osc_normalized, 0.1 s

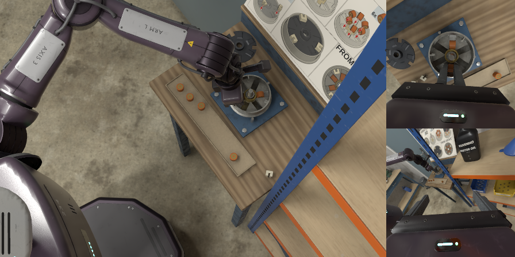R 348 -391 316, 52 69 -51, 54 -72 -43, 110. L 591 173 59, 19 -8 -98, -41 -91 0, 14. Base. Camera 332 -192 1291, 9 26 -96, 89 -46 -4

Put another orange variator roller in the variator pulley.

[0.000, 0.000, 0.000, 0.000, 0.000, 0.000, -1.00, 0.000, 0.000, 0.000, 0.000, 0.000, 0.000, 0.47, 0.000, 0.000, 0.000]
